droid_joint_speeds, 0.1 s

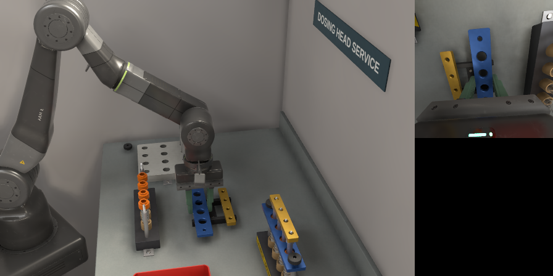R joints 39 33 91 0 57 -94, 380 -344 27, 0 0 -100, -82 57 0, 37. Torso joints 383. Camera -255 -1082 809, 58 64 -51, 73 -68 -2

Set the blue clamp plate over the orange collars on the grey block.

[0.01, -0.39, 0.07, 0.00, 0.32, -0.01, 0.75, 0.001]
